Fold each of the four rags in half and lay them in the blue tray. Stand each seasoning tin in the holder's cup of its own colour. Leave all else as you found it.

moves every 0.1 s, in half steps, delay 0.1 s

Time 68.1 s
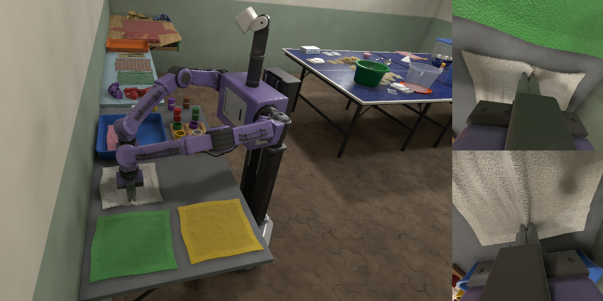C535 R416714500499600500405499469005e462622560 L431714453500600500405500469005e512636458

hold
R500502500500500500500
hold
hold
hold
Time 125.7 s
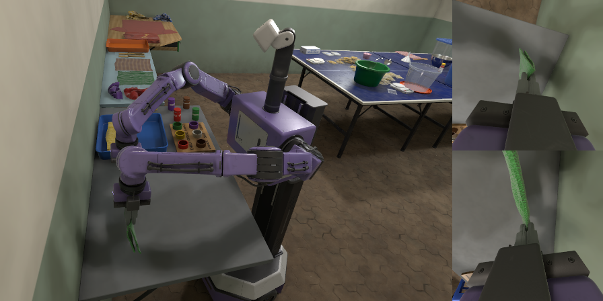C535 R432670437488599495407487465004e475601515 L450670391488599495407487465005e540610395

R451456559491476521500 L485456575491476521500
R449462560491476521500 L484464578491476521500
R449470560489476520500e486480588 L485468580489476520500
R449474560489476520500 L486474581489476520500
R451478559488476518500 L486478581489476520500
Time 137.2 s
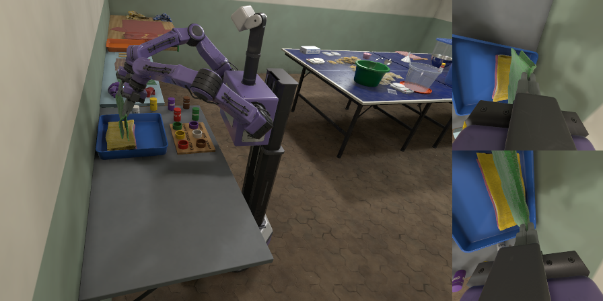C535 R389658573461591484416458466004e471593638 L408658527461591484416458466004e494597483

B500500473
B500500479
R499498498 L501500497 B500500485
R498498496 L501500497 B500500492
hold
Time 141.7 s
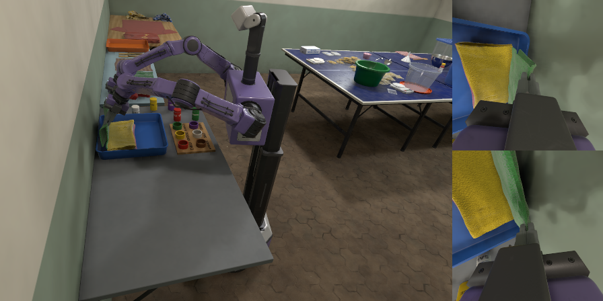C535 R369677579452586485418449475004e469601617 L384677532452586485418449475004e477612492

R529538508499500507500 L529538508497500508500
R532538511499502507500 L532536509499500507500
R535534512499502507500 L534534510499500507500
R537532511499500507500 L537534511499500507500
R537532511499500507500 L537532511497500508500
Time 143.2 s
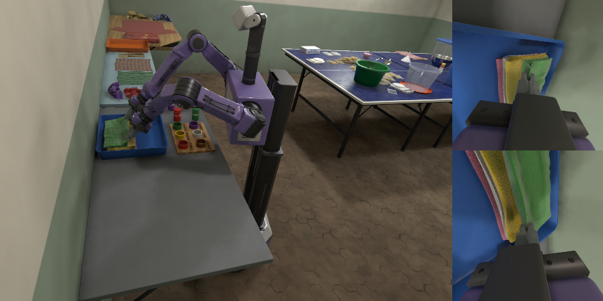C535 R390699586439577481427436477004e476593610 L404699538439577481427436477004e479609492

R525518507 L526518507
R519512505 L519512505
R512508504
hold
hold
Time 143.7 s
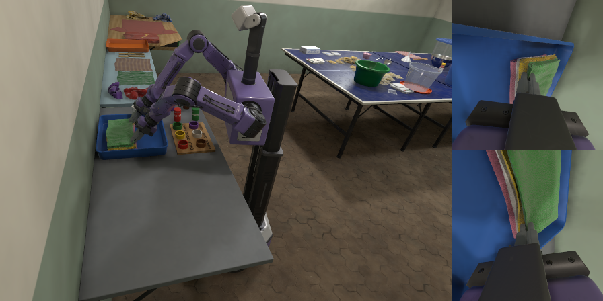C535 R395703587439577481427436478004e477593608 L409703539439577481427436477004e478610493

R500500500
hold
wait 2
R503496501500500500510 L503498501500500500510
R505494502500500500520 L505496502500500500520
L507494501
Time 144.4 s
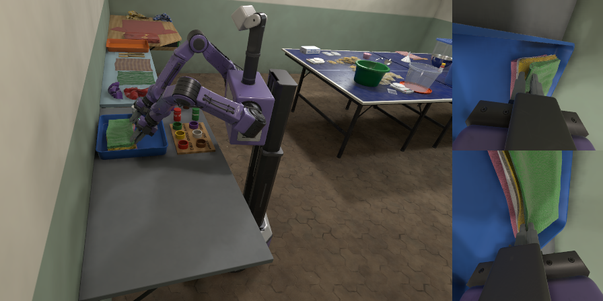C535 R395703587439577481427436477018e477593608 L410703540439577481427436477024e478610493

R505494502 L507494501
R515484505 L514484503
R527468508502500499505 L525470507500500500504e515470500
R538444515503500492500 L542446507501500493500
R545424521505500485508 L553426502505500485506
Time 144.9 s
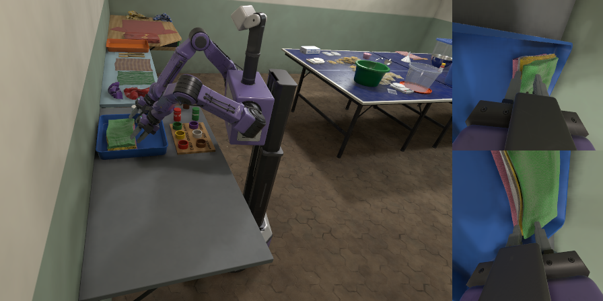C535 R398700588439577481427436477029e479590609 L412700540439577481427436477028e479607493

R541410531507500474500 L559416485507500474500
R533410538510500466506 L561414464510500466504
R525430550511500463500 L563424448511500463500
R521454556509500464504 L569434437512500465500
R521476563509500468500 L575444429509500468500
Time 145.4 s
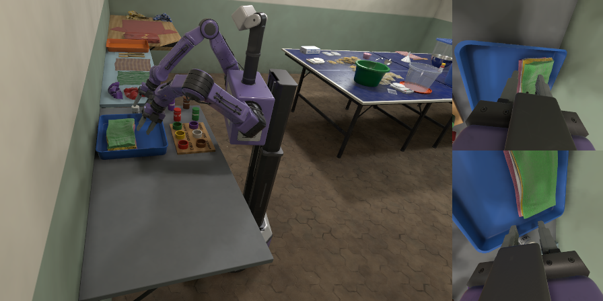C535 R405684596454588486416452474047e489580624 L424684535454588486416452474038e488598482

R521490567508500473504 L579450423508500473503
R520498572508500477500e503506544 L581456422507500475500
R517502573506500478503e501508540 L582460419506500478500
R516504576507500480500 L582464415506500478500
R514506576505500481503 L581466413504500479500
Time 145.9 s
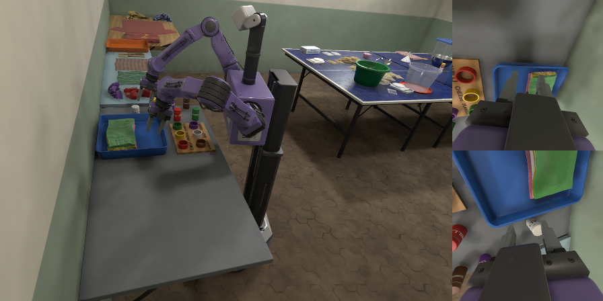C535 R409682610471595491409470472054e490581637 L440674520470595491409469472041e503595463

R512506577505500481500 L583470412504500479500
R510506578506500483503 L583474412504500479503
R508506579506500483500 L582478410505500481500
R508508579506500483503 L582480409505500481500e588564425
R506508579506500483500 L582484409503500481500e582594421
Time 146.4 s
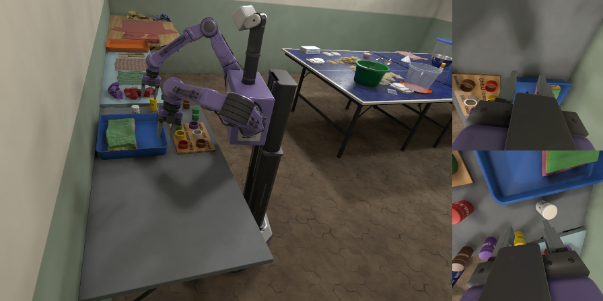C535 R411683626484599495406483471063e489584645 L457668502483598495406482471044e522599446

R506510579506500483500 L582486409503500481500e576618426
R505512582505500485500 L581490407503500481500e571632436
R505512580505500485504 L579492407503498481503e568640449
R503510572504500488500 L572496417502498484500e559628465
R501510562504500490500 L562500429503498486500
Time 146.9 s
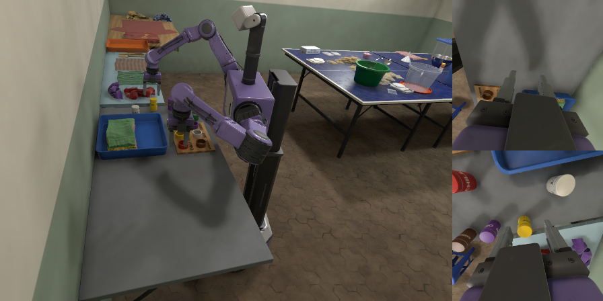C535 R412685642495600498405495470067e487588651 L473665484494600499404494471047e538623432

R502508547503500492500 L546500444
R501506534 L532500461501498491500
L519500477
R499502509501500497500 L508500488498500496500
hold
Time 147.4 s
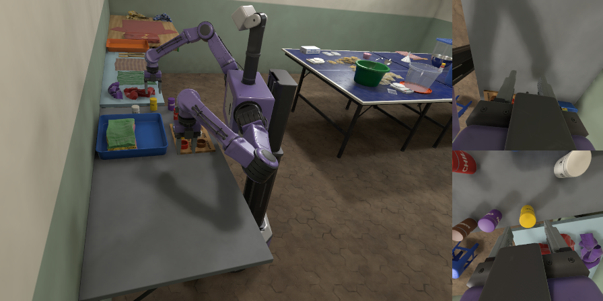C535 R412686650499600499405499470067e486591654 L481665475500600500404500470047e546639429

L501500497
hold
hold
R500510500
R500522500
R500540500
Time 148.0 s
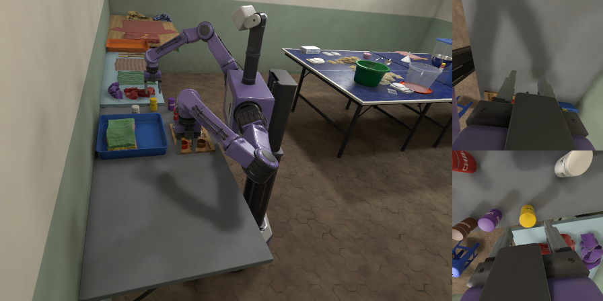C535 R412687650500600500405500470067e485591654 L481665474500600500404500471047e546639429

R500552500
R500562500
R500562500
R500558500
R500550500
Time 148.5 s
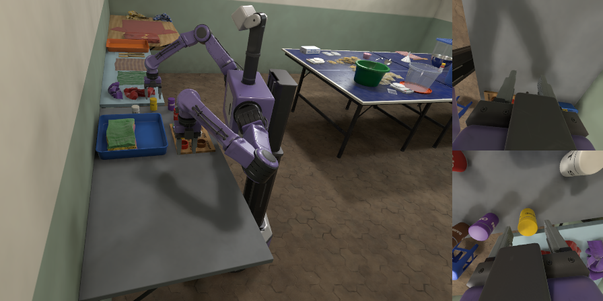C535 R412697650501600500405500470067e481595654 L481665474500600500404500471047e546639429

R500536500
R501524502
R500514500
hold
R500502500
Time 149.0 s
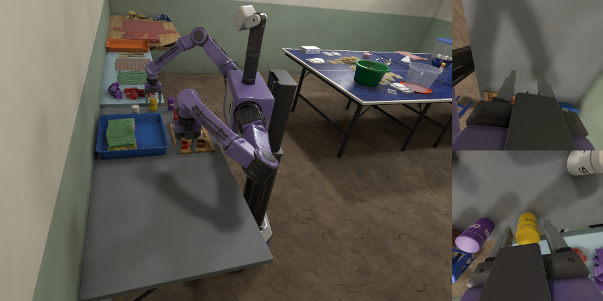C535 R412704650500600500405500470067e478599654 L481665474500600500404500471047e546639429

R500500500501500502495
hold
R500500500500500500495
hold
R500500500500500500495
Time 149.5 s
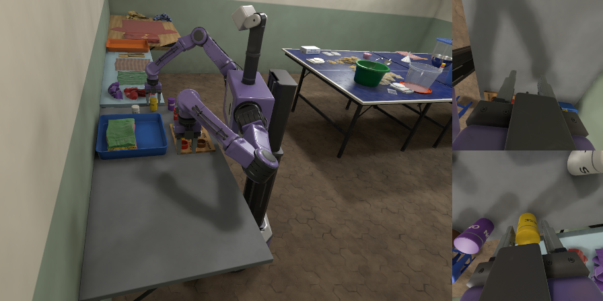C535 R412705650500600500405500470057e478599654 L481665474500600500404500471047e546639429

hold
R500498500500500500495
hold
R500500500500500500495
hold
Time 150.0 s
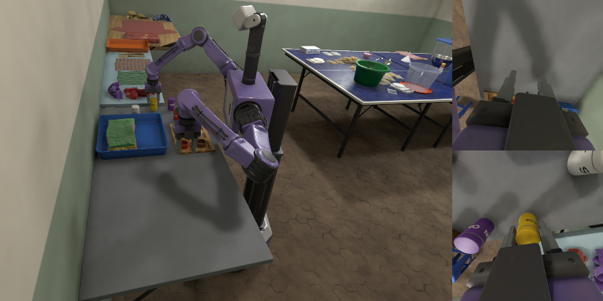C535 R412705650500600500405500470047e478599654 L481665474500600500404500471047e546639429

R500500500500500500495
hold
R500500500500500500495
R500500500500500500504
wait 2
R500482500
R500462500
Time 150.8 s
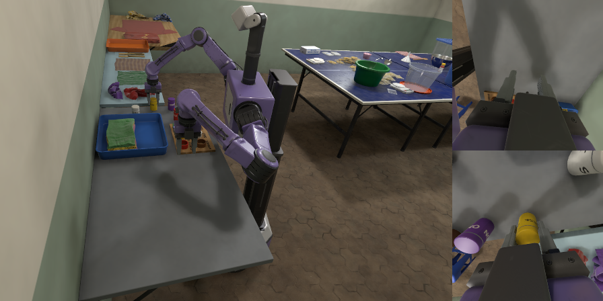C535 R412705650500600500405500470042e478599654 L481665474500600500404500471047e546639429

R500430500
R503408497
R508396488
R518396475
R532414457
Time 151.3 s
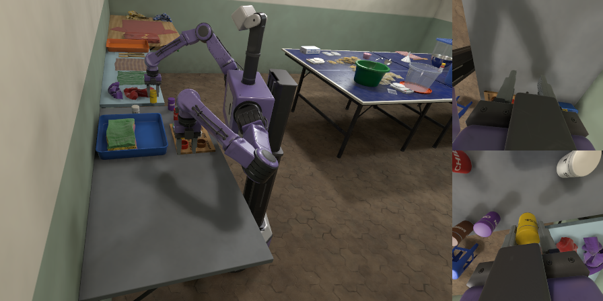C535 R412689649500600500405500470042e484593654 L481665474500600500404500471047e546639429

R543436437
R555464422
R559482411
R562494408
R564498407
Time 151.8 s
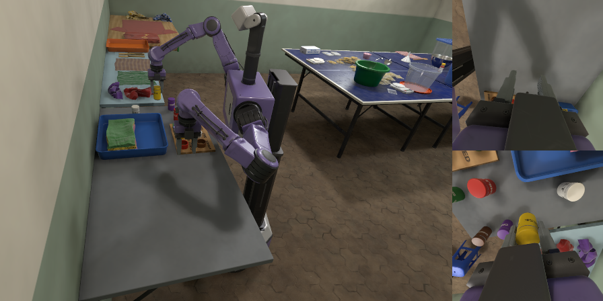C535 R422679635500600500405500470041e493583649 L481665474500600500404500471047e546639429

R564500407
R564500407
R563500405
R563500405
R563500405
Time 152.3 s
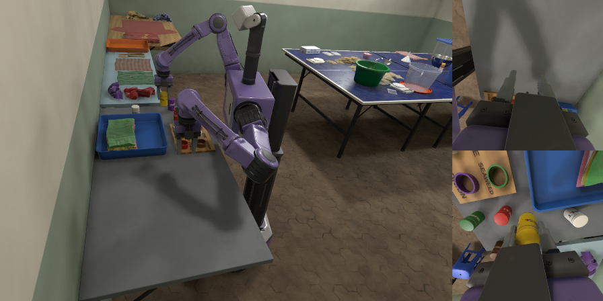C535 R435679616500600500405500470041e499576641 L481665474500600500404500471047e546639429

R564500407
R564500407
R564500407
R563500405
R563500405
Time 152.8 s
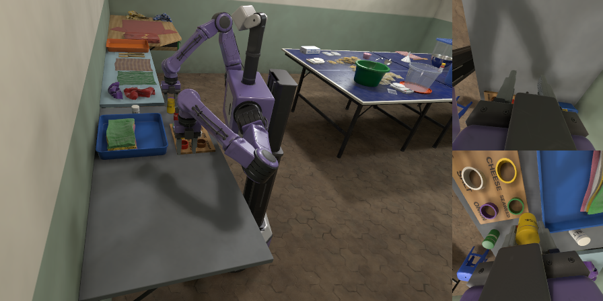C535 R448679597500600500405500470041e505573631 L481665474500600500404500471047e546639429

R563500405
R564504407e515496462
R557524416e494502464
R548548431e476510458
R531568453
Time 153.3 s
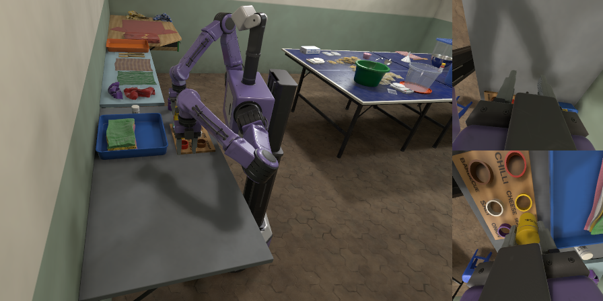C535 R460681579500600501405500470041e508571622 L482665474500600500404500471047e546639429

R517572474
R506560489
R503542497
R500524500 L501500502
hold
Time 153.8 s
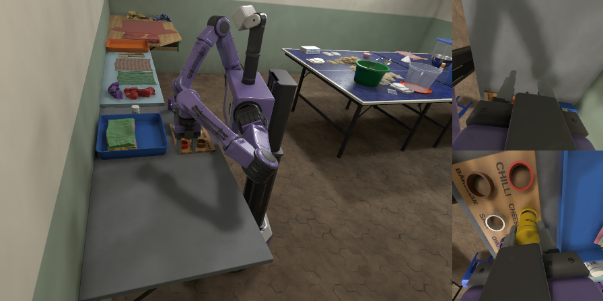C535 R464693574500600500405500470041e502574614 L481665474500600500404500471047e546639429

hold
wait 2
R498504501
R496508502
R496512502
R498512501
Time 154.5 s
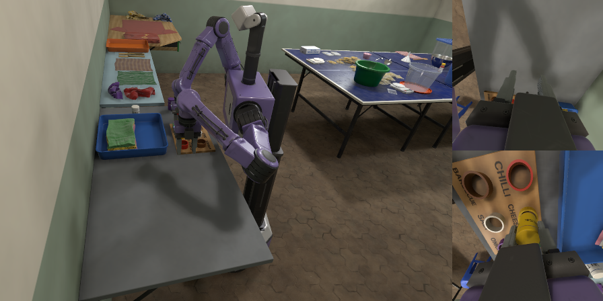C535 R463694574500600500405500470041e500575613 L481665474500600500404500471047e546639429

R500512500
R500514500
R500514500
R500512500
R500508500
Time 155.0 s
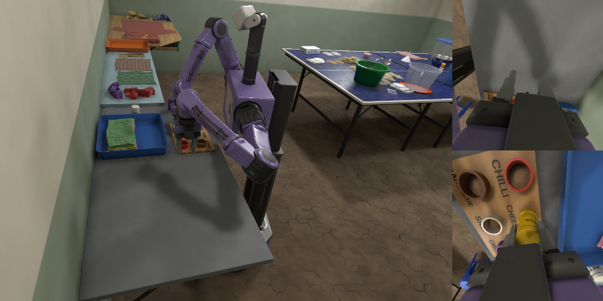C535 R463697574500600500405500470041e498576611 L481665474500600500404500471047e546639429

hold
hold
hold
R500506500
R500512500
R500518500
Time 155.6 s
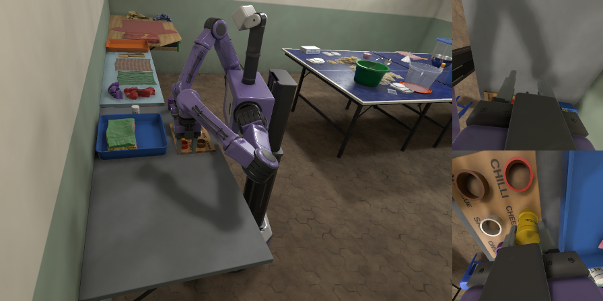C535 R463699574500600500405500470041e498576611 L481665474500600500404500471047e546639429

R500518500
R500516500
R500512500
hold
hold
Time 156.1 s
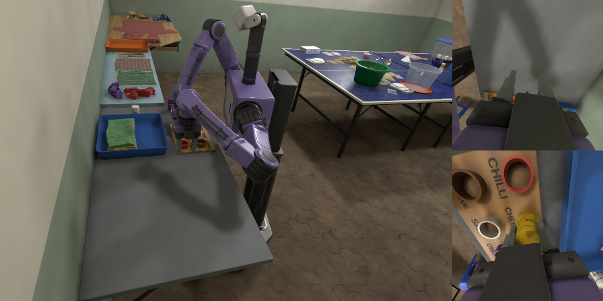C535 R463701574500600500405500470042e496578609 L482665474500600500404500471047e546639429

hold
R501506502500500500510
R501502502500500500520
R498498501
R500490500
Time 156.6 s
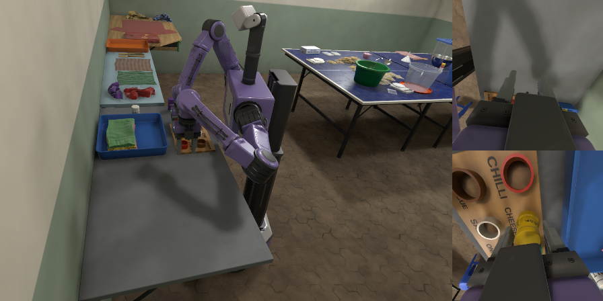C535 R463702574500600500405500470062e496578609 L481665474500600500404500471047e546639429

R500476500
R500456500500500500503
R493428505
R481410512500500500503
R456418529
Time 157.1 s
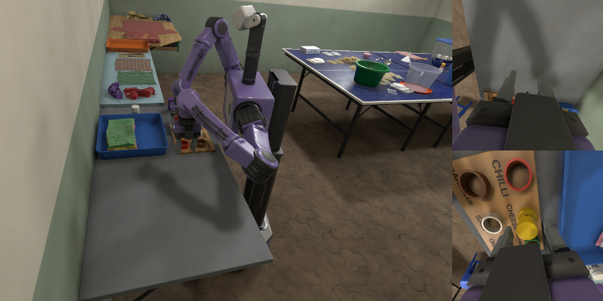C535 R462694575500600500405500470068e499575613 L481665474500600500404500471047e546639429

R430440546
R409468558
R399488565
R396498568
R394500569
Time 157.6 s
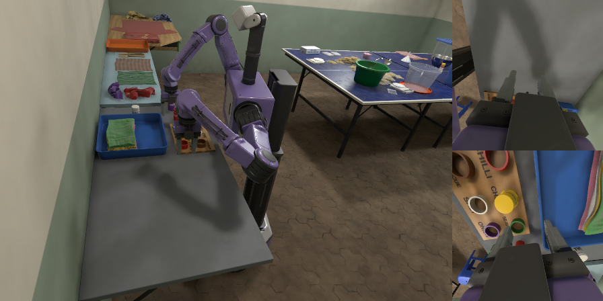C535 R447684584500600500405500470068e499575624 L481665474500600500404500471047e546639429

R394502569
R394502569
R394504569
R394504569
R394506569
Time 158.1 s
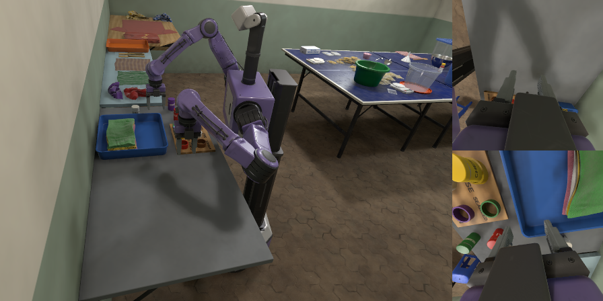C535 R425684598501600500405500470068e488581630 L481665474500600500404500471047e546639429

R394506569
R394508569
R395508566
R406508560
R419506550
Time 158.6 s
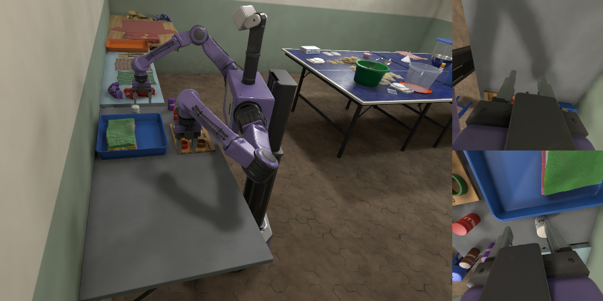C535 R404685612501600500405501470068e476592635 L481665474500600500404500471047e546639429

R440504537
R457504526
R476502514
hold
hold
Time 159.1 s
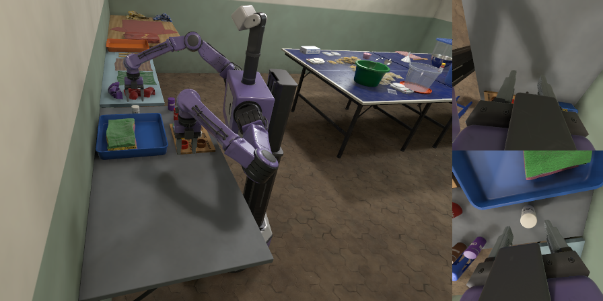C535 R393686618500600500405500470068e470601636 L481665474500600500404500471047e546639429

hold
R498510501
R494522502
R493540503
R491552506
R495560504
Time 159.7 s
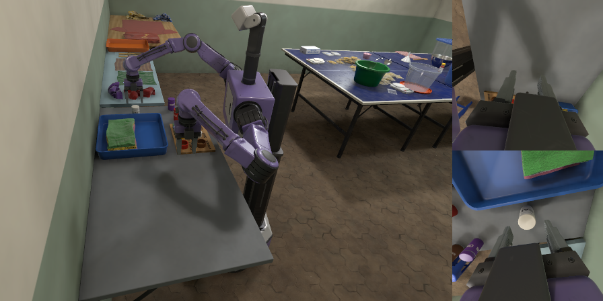C535 R392690619500600500405500470068e468603635 L481665474500600500404500471047e546639429

R496562502
R500558500
R500550500
R500538500
R500526500
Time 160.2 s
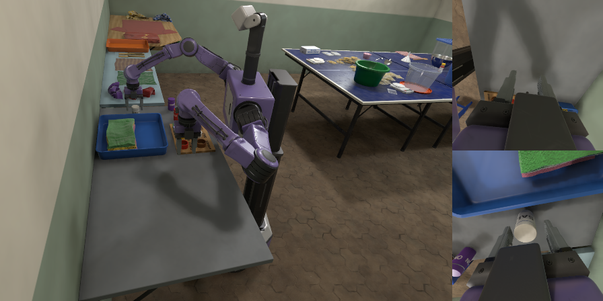C535 R391702619500600500405500470068e465609635 L481665474500600500404500471047e546639429

R500514500
hold
hold
R501500502500500500495
hold
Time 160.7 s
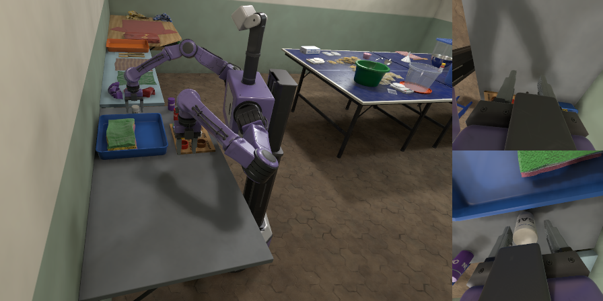C535 R391705619500600500405500470066e464610635 L481665474500600500404500471047e546639429

R500500500500500500495
hold
R500500500500500500495
hold
R500500500500500500495
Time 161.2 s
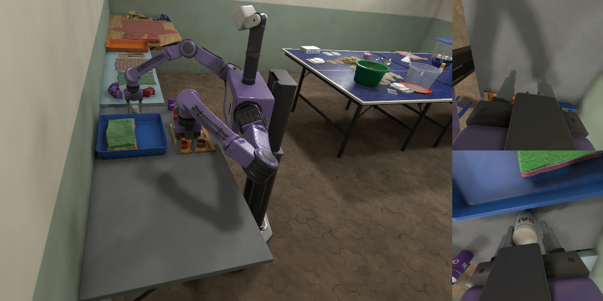C535 R391705619500600500405500470053e464610635 L481665474500600500404500471047e546639429

hold
R500500500500500500495
hold
R500500500500500500495
hold
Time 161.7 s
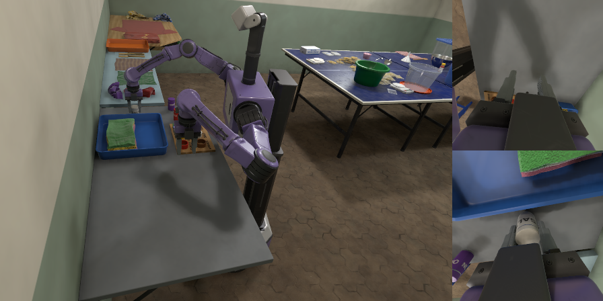C535 R391705619500600500405500470043e464611635 L481665474500600500404500471047e546639429

R500500500500500500495
R500500500500500500504
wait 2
R500482500
R500460500
R500428500
R504404498
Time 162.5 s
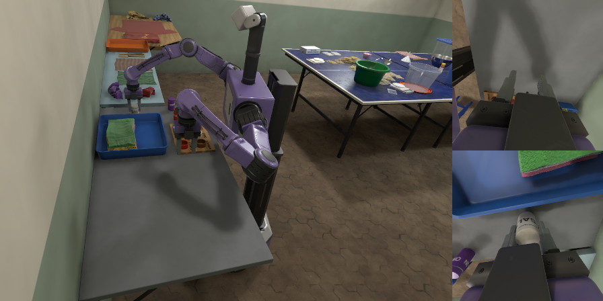C535 R391701619500600500405500470042e465609635 L481665474500600500404500471047e546639429

R513392495
R525392488
R544408476
R565430463
R582456452
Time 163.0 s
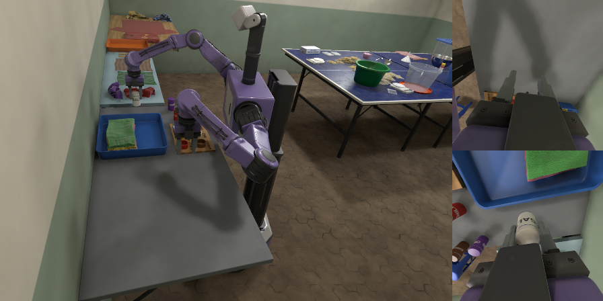C535 R396681617500600500405500470042e472598636 L481665474500600500404500471047e546639429

R592476445
R597488441
R598494439
R599498436
R599498436
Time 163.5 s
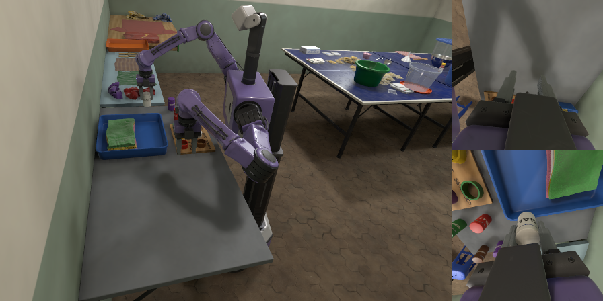C535 R414677606499600500405499470042e483585635 L481665474500600500404500471047e546639429

R599500436
R598500434
R598500434
R597500435
R597500435
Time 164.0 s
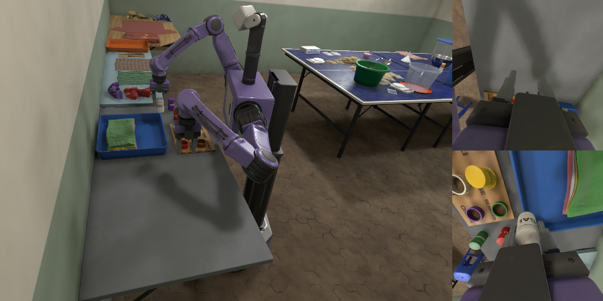C535 R434676592499600500405500470042e494577630 L481665474500600500404500471047e546639429

R595500436
R586500441
R575500450
R554500463
R537500474
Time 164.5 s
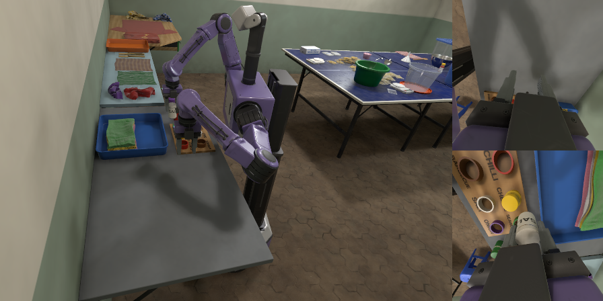C535 R452676581500600500405500470042e504572625 L481665474500600500404500471047e546639429

R522500485
hold
hold
hold
hold
B496500500
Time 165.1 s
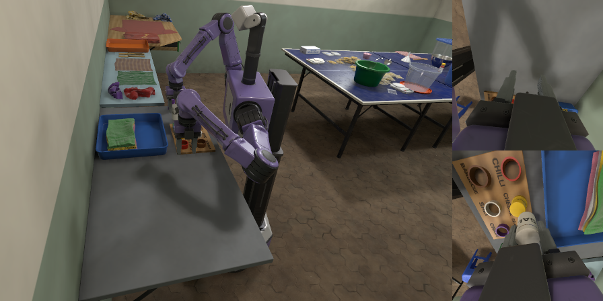C535 R456676578500600500405500470042e506572624 L481665474500600500404500471047e546639429

B484500500
B468500500
B454500500
B448500500
B449500500
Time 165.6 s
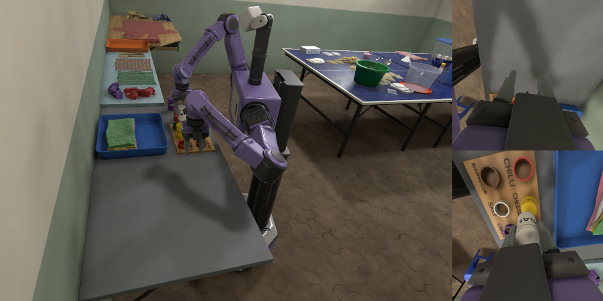C535 R467677579501600500405501470042e517572625 L492665475501600500404500471047e557639431

B456500500
B470500500
B487500500
hold
hold
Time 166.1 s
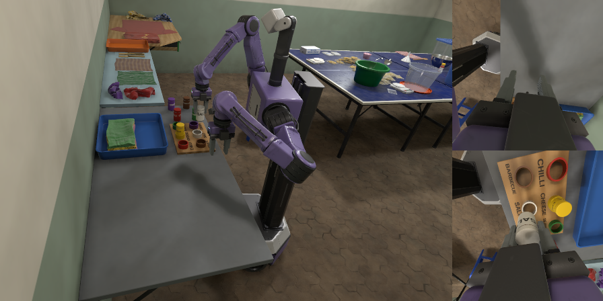C535 R488676582499600500405499470042e537572627 L513665478499600500404499471047e577639433

hold
hold
hold
R502512499
R497530499
